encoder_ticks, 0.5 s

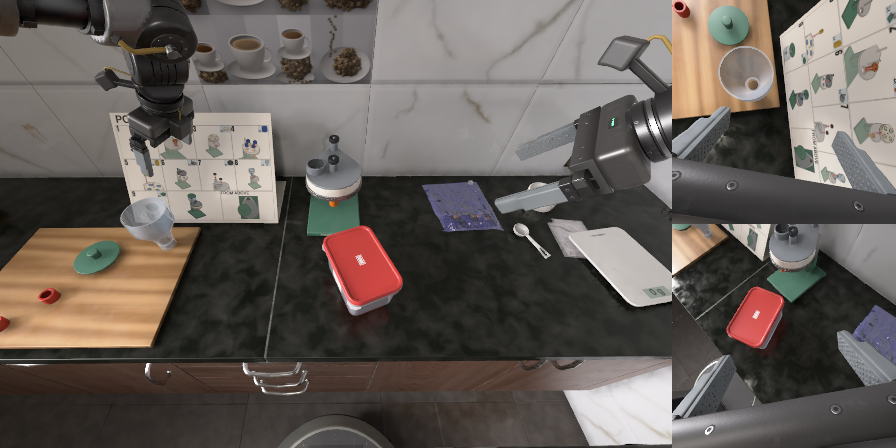R joints 111 67 -67 138 -74 19 -64, 429 -259 368, 41 49 -77, 83 -55 9, 110. L joints 125 16 -139 80 -74 20 33, 633 348 272, 14 38 -91, 94 -33 1, 110. Torso joints 769. Base. Camera 129 -1 612, 66 -1 -75, -1 -100 0
3310,2807,1285,3615,1204,2263,1317,110,3470,2231,463,2956,1208,2270,2424,110,769,0,0,2048

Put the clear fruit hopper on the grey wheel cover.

3309,2811,1285,3616,1205,2263,1315,110,3469,2228,463,2952,1206,2272,2424,110,769,0,0,2156
